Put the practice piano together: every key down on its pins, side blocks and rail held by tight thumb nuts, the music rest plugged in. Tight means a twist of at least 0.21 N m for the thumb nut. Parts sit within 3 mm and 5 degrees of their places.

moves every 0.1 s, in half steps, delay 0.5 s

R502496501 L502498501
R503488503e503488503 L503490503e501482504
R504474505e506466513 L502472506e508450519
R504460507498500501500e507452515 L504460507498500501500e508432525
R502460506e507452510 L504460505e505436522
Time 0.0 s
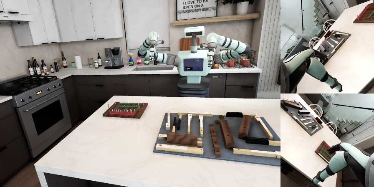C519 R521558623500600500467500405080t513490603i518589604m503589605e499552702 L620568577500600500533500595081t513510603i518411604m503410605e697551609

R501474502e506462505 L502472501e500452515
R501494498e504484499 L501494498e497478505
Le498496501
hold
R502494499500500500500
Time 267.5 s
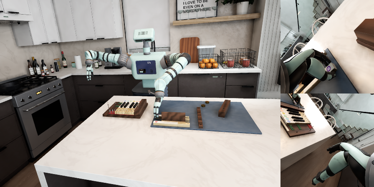C519 R389585613500600500496500400080t513490603i520589604m505590605e383549709 L516631511500600500523500597028t513481605i520441605m505440605e574555575

Lt500495500i500505500m500505500
Lt500495500i500505500m500505500
Lt500498500i500501500m500501500
Lt500494498i499502499m500502498
Lt501490497i499504499m500504498
Lt501489497m500505498
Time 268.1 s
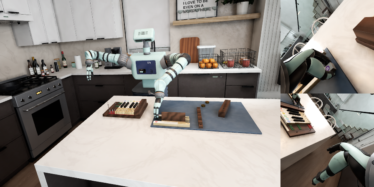C519 R389585613500600500496500400080t513490603i520589604m505590605e383549709 L515631511500600500523500597020t513477605i520445606m505445606e574555575

Lt501489497i499506498m500506498
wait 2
L505496509500504500500
L508494519500510500500
L510494526500514500500
L511496530501518502500e523490506
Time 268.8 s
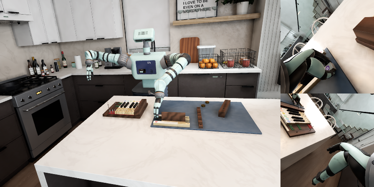C519 R389585613500600500496500400080t513490603i520589604m505590605e383549709 L515632511500600500523500597018t513476604i520446605m506445605e574555575

L513498529501518502500
L513498528500516500500
L511498524500512500500
L509498516502510499500
L505498509
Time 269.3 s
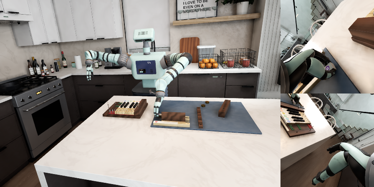C519 R389585613500600500496500400080t513490603i520589604m505590605e383549709 L517631515500600499531501595018t513476604i520446605m506445605e579553577

hold
hold
Lt501492498i500504499m499504499
Lt500497500i500501500m500501500
Lt500501500i500499500m500499500
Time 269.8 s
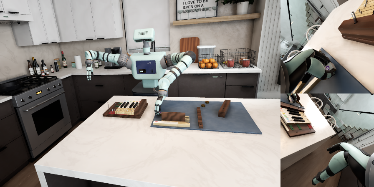C519 R389585613500600500496500400080t513490603i520589604m505590605e383549709 L519631520500600500543500590018t513476604i520446605m506446605e584552578

Lt500501500i500499500
Lt500502500i500498500m500498500
Lt500502500i500497500m500497500
Lt500503500
Lm500497500
Li500499500
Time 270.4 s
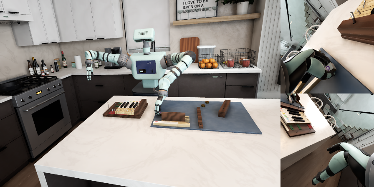C519 R389585613500600500496500400080t513490603i520589604m505590605e383549709 L519631520500600500543500590021t513478605i520445605m506444605e584552578

Li500499500m500499500
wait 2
L502480501t500495500i500505500m500505500
L506462500t500495499i500502500m500502499
L528454489t500497500m500502500
L551456476t500499500i500501500m500501500
L565470468t500495499i499503499m500503499
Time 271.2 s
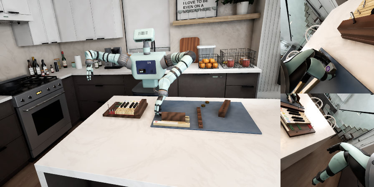C519 R389585613500600500496500400080t513490603i520589604m505590605e383549709 L519631520500600500543500590028t513481605i520441605m506440605e584552578

L567486467t500500499i500501500m500501500
L555500473t500496499i500502500m500502500
L537506483498502501500t500501501i500500501
L519504492t500499500i500501500m500501500
Lt500494499i499503499m500503499
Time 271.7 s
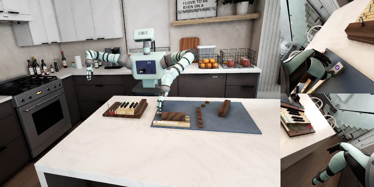C519 R389585613500600500496500400080t513490603i520589604m505590605e383549709 L526622516500600500543500590021t513477604i520444605m506443605e590548581

Lt500501500i500500499m500500501
Li500499500m500499500
hold
hold
hold
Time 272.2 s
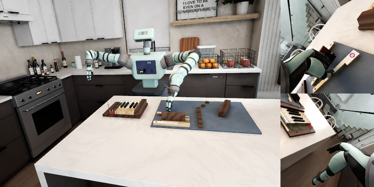C519 R389585613500600500496500400080t513490603i520589604m505590605e383549709 L537623511499600500544501590016t513475604i520446605m506446605e594550582

L501508502502500499500
L501520502e488506493
L501526502
L501526502
L501524502
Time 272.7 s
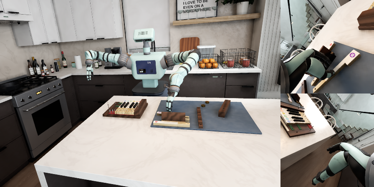C519 R389585613500600500496500400080t513490603i520589604m505590605e383549709 L537623511499600500544501590018t513475604i520445605m506445605e594550582

L501518502
L501510502
L503502503
hold
hold
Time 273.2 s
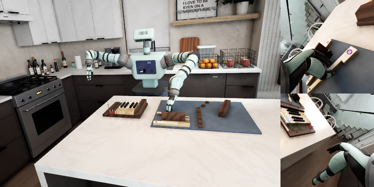C519 R389585613500600500496500400080t513490603i520589604m505590605e383549709 L536630511500600501544500590018t513476604i520445605m506445605e592553581

Lt500498500i500502500m500502500
Lt500496500i500504500m500504500
Li500504500m500504500
Lt500496500i500504500m500504500
Lt500497500i500504500m500505500
Lt500501500i500501500m500502500
Lt500497499i500501499
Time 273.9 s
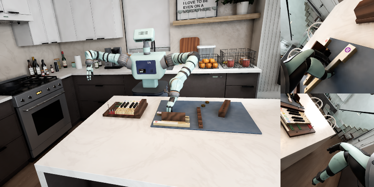C519 R389585613500600500496500400080t513490603i520589604m505590605e383549709 L536631511500600500544500590016t513475604i520446605m506446605e592554580

Lt501492497i499502498m499502498
Lt501488497i499504499m499503498
Lt501490497i499504499
L501496502m500504498
Li499505498
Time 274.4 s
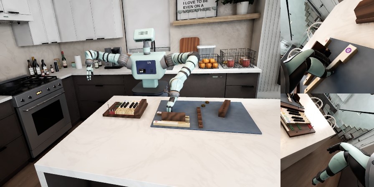C519 R389585613500600500496500400080t513490603i520589604m505590605e383549709 L536631511500600500544500590010t513473605i520450605m506450606e592554580

hold
L501496502
L501488502
L501476502
L503466503
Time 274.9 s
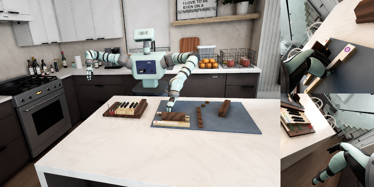C519 R389585613500600500496500400080t513490603i520589604m505590605e383549709 L536631511500600500544500590008t513470604i520450605m505450605e592554580

L503462503
L501462502
L501468502
L501480502
hold
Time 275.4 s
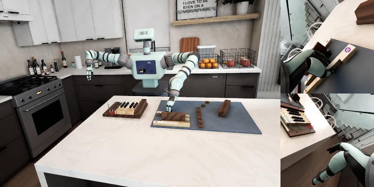C519 R389585613500600500496500400080t513490603i520589604m505590605e383549709 L536628511500600500544500590008t513471604i519450605m505450605e593552581

hold
hold
L501480502
L497462505500502500500
L481452514500508500500
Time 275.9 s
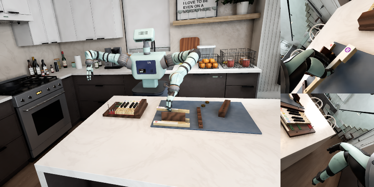C519 R389585613500600500496500400080t513490603i520589604m505590605e383549709 L536621511500600500544500590008t513471604i519450605m505450605e594549582

L461450522500518500500t499491497
L440458535500528500500e485484498
L424468544500536500500e474490491
L415482549502540499500e469498488
L409492551502542499500
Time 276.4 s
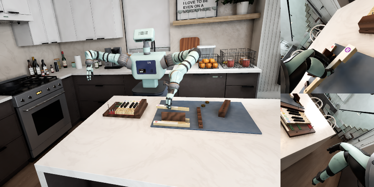C519 R389585613500600500496500400080t513490603i520589604m505590605e383549709 L534615512500600500546500589008t513471604i519450605m505450605e594547583

L409496551501542502500
L409496551501542502500
L409498551501542502500
L411498552501542502500
L411496552501542502500
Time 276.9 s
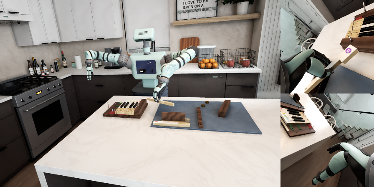C519 R389585613500600500496500400080t513490603i520589604m505590605e383549709 L513609523501600501573499569008t512470604i519450605m505450605e587545581

L411496550501542502500e435526486
L409498551501542502500e426524489
L411498550501542502500t502492497i500504499m500505498e420528493
L411496550501542502500
L411498552501540502500
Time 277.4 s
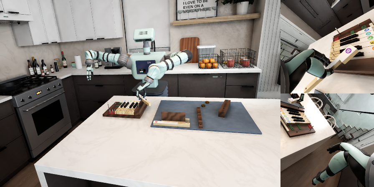C519 R389585613500600500496500400080t513490603i520589604m505590605e383549709 L488609537501600501594499535008t512470604i519450605m505450605e574551576

L415504551501538502500
L422512545499536502500
L440526535499530502500
L461536524501520502500
L483534513
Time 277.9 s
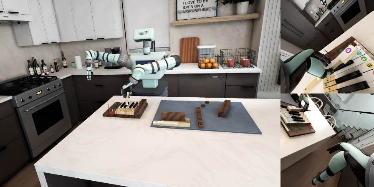C519 R389585613500600500496500400080t513490603i520589604m505590605e383549709 L462609550501600502600500495008t513471604i520450605m506450605e552558575

L497528505498502501500
L502514501
hold
L503498503
hold
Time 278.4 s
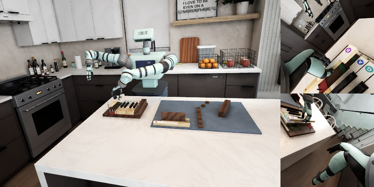C519 R388585613500600500496500400080t513490603i520589604m505590605e383549709 L447617559500600503596501472008t513471604i520450605m506450605e535568579

hold
hold
hold
hold
hold
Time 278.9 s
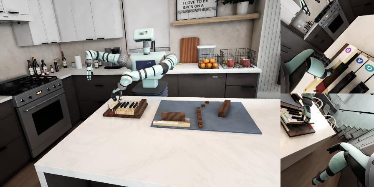C519 R389585613500600500496500400080t513490603i520589604m505590605e383549709 L447619559500600502596500472008t513471604i520450605m506450605e535569580

L505496503
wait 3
L504498501501498504500e502500499
L504502501502498508500e508504498
L506504500504498507500
L507504502504498507500
hold
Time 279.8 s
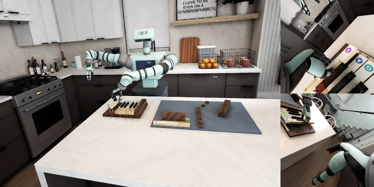C519 R389585613500600500496500400080t513490603i520589604m505590605e383549709 L447619559500600502596500472008t513471604i520450605m506450605e535569580

hold
hold
hold
hold
L502498501499500498500
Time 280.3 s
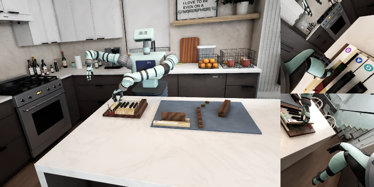C519 R389585613500600500496500400080t513490603i520589604m505590605e383549709 L448620558495600504596506473008t513471604i520450605m506450605e538571579

L501500502497500497500
L501502502
L502504501
L502504501
L503504503
L503502503
hold
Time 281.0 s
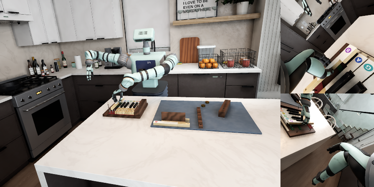C519 R389585613500600500496500400080t513490603i520589604m505590605e383549709 L448621558496600503596505473008t513471604i520450605m506450605e537570579

hold
hold
hold
L501496502500500492500
L499496502498498488500
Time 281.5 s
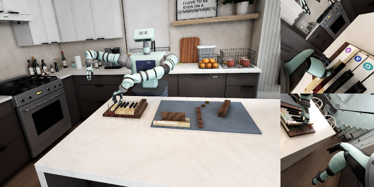C519 R389585613500600500496500400080t513490603i520589604m505590605e383549709 L448623558496600503596505473008t513471604i520450605m506450605e537571579

L499500504498498492500
L501506504
L504506501
L506504500
L504506501
L503508503
L503504503
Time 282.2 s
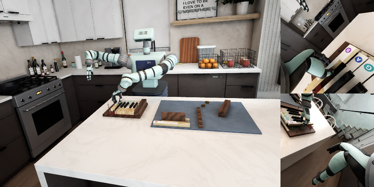C519 R388585613500600500496500400080t513490603i520589604m505590605e383549709 L447623559502600502597499474008t513471604i520450605m506450605e534570580

hold
hold
hold
hold
L502502501
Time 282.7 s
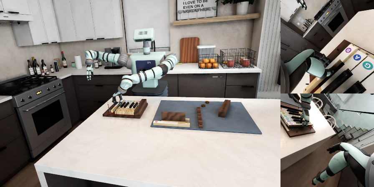C519 R389585613500600500496500400080t513490603i520589604m505590605e383549709 L447626559502600502597499474008t513471604i520450605m506450605e534572580

L502504501
L503502503
hold
hold
hold
Lt500496499i500502499m500502499
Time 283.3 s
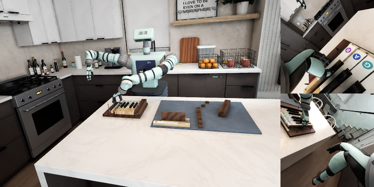C519 R389585613500600500496500400080t513490603i520589604m505590605e383549709 L447627558502600502597499474008t513471604i520450605m506450605e533573580

Lt500499500i500500501m500501500
Lt500501500i500499500m500499500
Lt500502500i500498500m500498500
Lm500498500
Li500498500
Lm500499500
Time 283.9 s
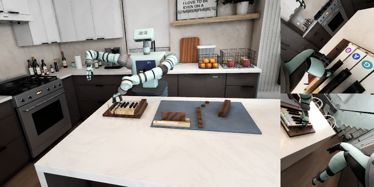C519 R389585613500600500496500400080t513490603i520589604m505590605e383549709 L447627558502600502597499474009t513472604i520450605m506450605e533573580

hold
Lt500501500
hold
hold
L502478501t500507500i500495500m500494500
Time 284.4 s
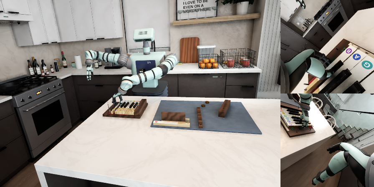C519 R389585613500600500496500400080t513490603i520589604m505590605e383549709 L447627559502600502597499474014t513473604i520447605m506447605e533573580

L506458498t500509500i500494500
L517442488500492500500t500507500m500494500
L532436474500480500500i500497500
L550450451499466498500t500500501e545456484
L566470434499456498500e554462484
L574486425500452500500e557468487
L575494423498450501500e553476490
L574496425498448501500e548480494
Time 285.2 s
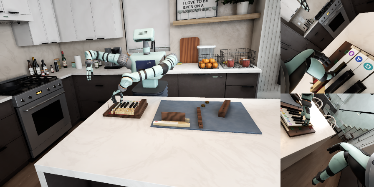C519 R389585613500600500496500400080t513490603i520589604m505590605e383549709 L449618556502600502598499479027t512481604i520442605m506441605e538566578

L574496427500448500500e539480497
L574496425498450499500
L574496425498450499500
L575496423498448501500
L575498423498448501500
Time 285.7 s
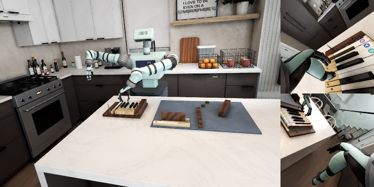C519 R389585613500600500496500400080t513490603i520589604m505590605e383549709 L467613537502600502598498522028t512481605i520441605m506440605e554557575

L575498425498450499500
L574498425498450499500e490496501
L574500425498448499500
L570502429498450499500
L561518438498458499500
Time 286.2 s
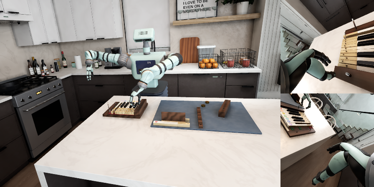C519 R389585613500600500496500400080t513490603i520589604m505590605e383549709 L487613516500600502576498565027t512481605i520441605m506440605e561553575

L548532452498466499500
L529540472498480499500
L512536492
L502520501
hold
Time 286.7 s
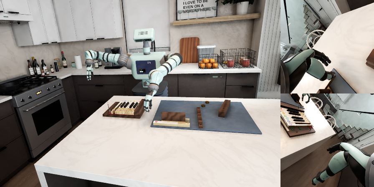C519 R389585613500600500496500400080t513490603i520589604m505590605e383549709 L506614495500600502538499593027t512481605i520441605m506440605e557556575

hold
hold
hold
L503498503
hold
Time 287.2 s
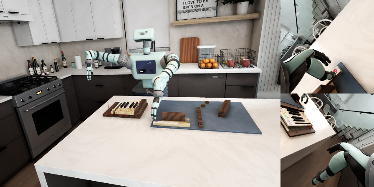C519 R389585613500600500496500400080t513490603i520589604m505590605e383549709 L511623489500600501526499597027t512481605i520441605m506440605e554563575

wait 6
L502504506500498500500
L502512508
L504518507
L506522506498500501500
L504524507
L504520505
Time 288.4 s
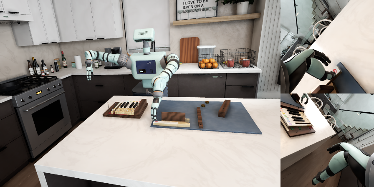C519 R389585613500600500496500400080t513490603i520589604m505590605e383549709 L511623489500600501526499597027t512481605i520441605m506440605e554563575

L503516503
L503510503
L503504503
hold
hold
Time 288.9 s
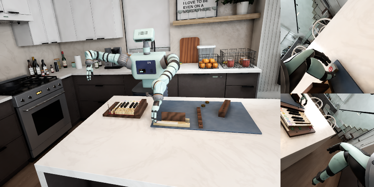C519 R389585613500600500496500400080t513490603i520589604m505590605e383549709 L511629490500600500525500597027t512481605i520441605m506440605e554566574

Lt500496500i500503500m499502500
Lt500494500i500505500m499504500
Lt500494500m500504500
Lt500495500i500505500m500504500
Lt500499499i500501500m500499500
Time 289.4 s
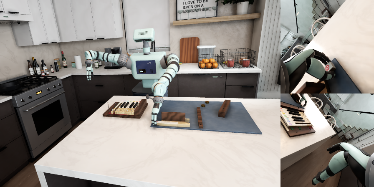C519 R389585613500600500496500400080t513490603i520589604m505590605e383549709 L511632490500600500525500597027t512481605i520441605m506440605e554567574

Lt501494498i499503499m500501499
Lt501489497i499504499m500503499
Lt501486496i499506498m500506498
hold
L501496504i499507498
L494496506
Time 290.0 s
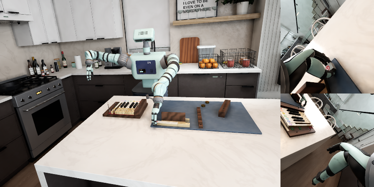C519 R389585613500600500496500400080t513490603i520589604m505590605e383549709 L511631490500600500525500597020t513476605i520444606m505443605e554567575

L486496508
L478496509
L470496511
L466496512
L465496515
L467496514
